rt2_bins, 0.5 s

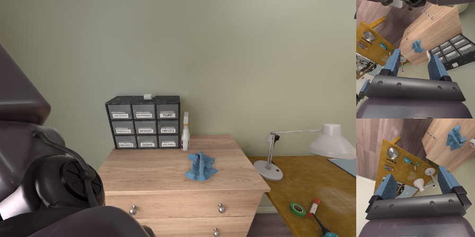R 459 13 566, 0 0 -100, 0 100 0, 94. L 200 263 610, 4 2 -100, -2 100 2, 65. Camera 129 69 497, 61 69 -40, 75 -66 0

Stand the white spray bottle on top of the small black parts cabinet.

0 128 128 128 128 128 128 0 183 162 71 144 86 151 153
